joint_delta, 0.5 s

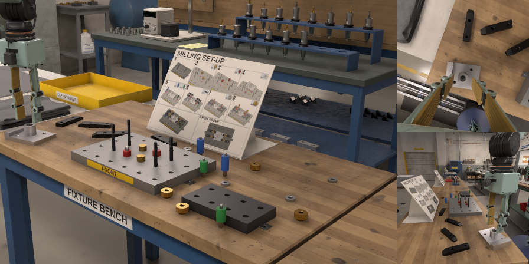R joints -33 47 92 0 41 20, 740 464 937, 0 0 -100, 23 -97 1, 60. Torso joints 159. Camera -124 -1056 1436, 70 63 -32, 67 -74 1

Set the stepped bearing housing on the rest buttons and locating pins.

R501513500500487499500
